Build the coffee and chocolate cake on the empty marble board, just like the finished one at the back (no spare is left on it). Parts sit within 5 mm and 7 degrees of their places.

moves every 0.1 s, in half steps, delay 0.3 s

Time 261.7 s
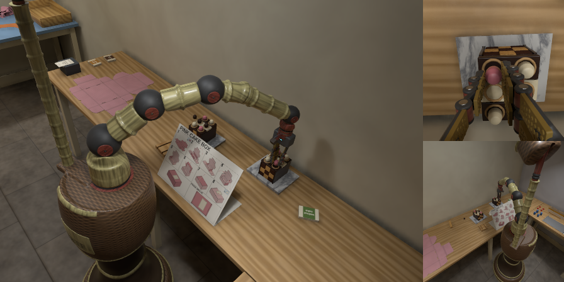C540 R601765529500600500432500574023e507652503

hold
hold
hold
hold
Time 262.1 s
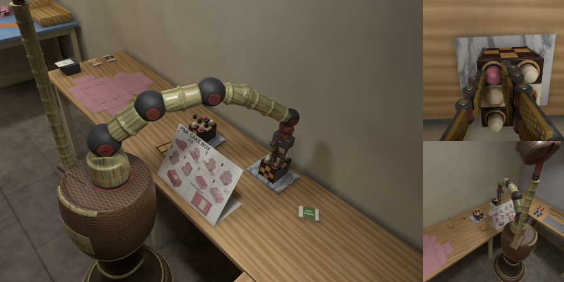C540 R601768529500600500432500574023e508655503

hold
hold
R493472503
R491448514
R482436543
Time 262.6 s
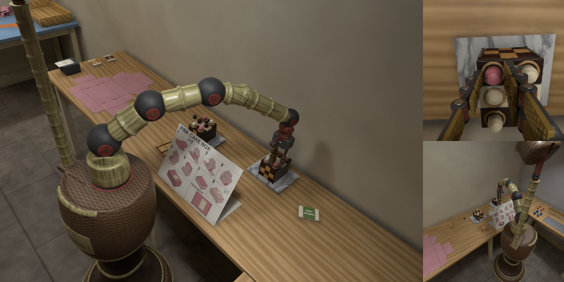C540 R601768529500600500432500574031e508655503

R468446572
R458468596
R455484604500500500503
R451498604
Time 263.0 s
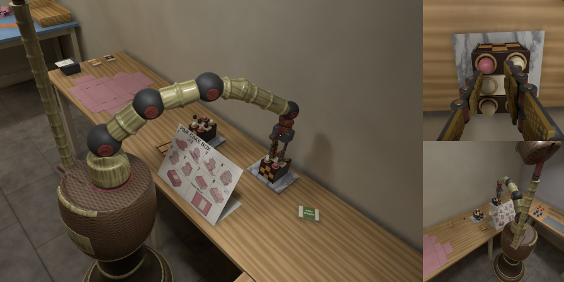C540 R600760532500600500432500574031e506650504

R449500600
R445502598
R442504598
R441506597
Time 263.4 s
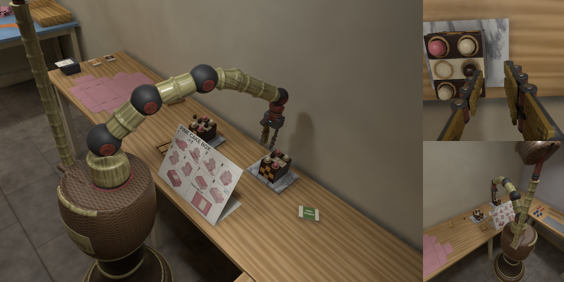C540 R591757555500600500432500574033e501648514

R439506596
R436506594
R433504595502500501503
R431504591
